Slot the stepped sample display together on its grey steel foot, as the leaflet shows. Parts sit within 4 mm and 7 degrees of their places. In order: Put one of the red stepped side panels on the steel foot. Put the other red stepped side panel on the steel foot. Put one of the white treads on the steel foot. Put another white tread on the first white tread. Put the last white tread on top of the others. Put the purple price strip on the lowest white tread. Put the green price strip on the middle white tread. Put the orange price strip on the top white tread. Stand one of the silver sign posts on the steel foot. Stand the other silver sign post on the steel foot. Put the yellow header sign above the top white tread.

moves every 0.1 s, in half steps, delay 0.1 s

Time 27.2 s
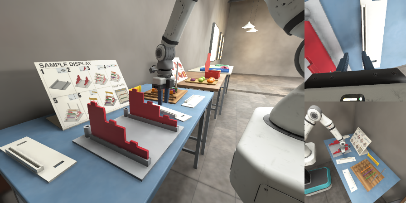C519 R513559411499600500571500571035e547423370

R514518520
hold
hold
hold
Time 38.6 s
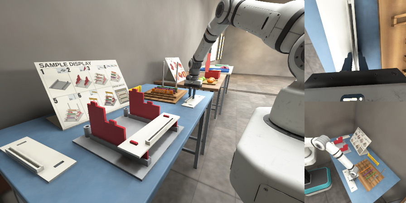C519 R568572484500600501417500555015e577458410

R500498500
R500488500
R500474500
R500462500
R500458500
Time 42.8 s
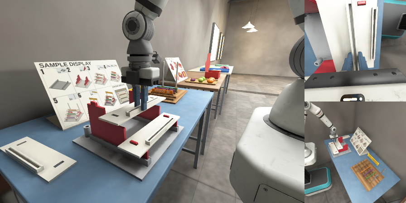C519 R489542354499600499585500448015e543410335

hold
R491502508503500500500
R483506511
R485510508
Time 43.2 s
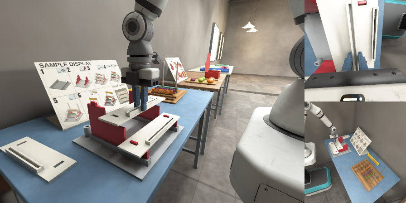C519 R488542354499600500585501448015e543411335

R495512503
R502514501
R501514498
R500516500
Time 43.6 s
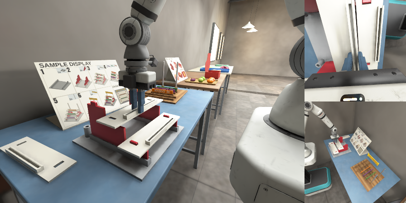C519 R486545355499600500585501448015e540413336

R500514500
R500508500
hold
hold
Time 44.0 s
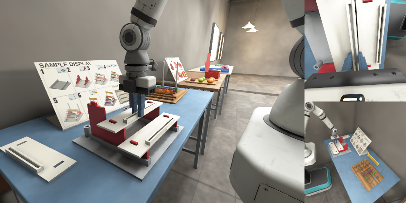C519 R486548355499600501585501448015e538414337

R500500500500500500510
hold
hold
hold
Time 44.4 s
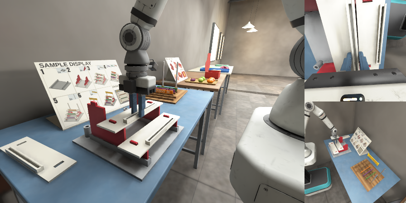C519 R486548355499600500585501448024e537414337

hold
hold
R500484500
R498468499500498500510
R481462492500486500500
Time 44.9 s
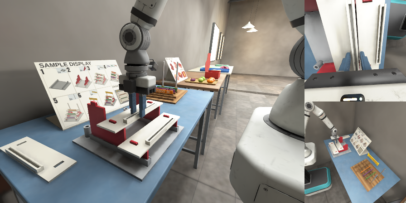C519 R486548355499600500585501448025e538413337

R458466485500474500500
R434466476500460500500
R421464470500450500500
R415474467500446500500
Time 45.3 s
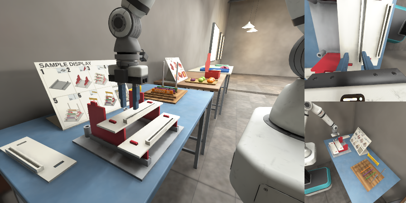C519 R478539352499600501593501464035e539412334

R412490468500444500500
R411500469500444500500
R412504468500444500500
R413522466500444500500
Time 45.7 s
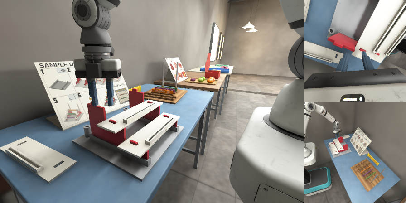C519 R459536345499600501600501505035e530418330

R413544466499446502500
R414558469499446502500
R414558469499444502500
R412558468500444500500
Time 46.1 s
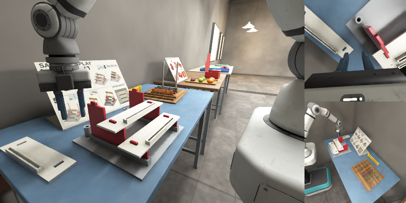C519 R443542338499600500592501540035e515430328

R412558468502444501500
R416558469500446503500
R422554471499450502500
R436544477499458502500
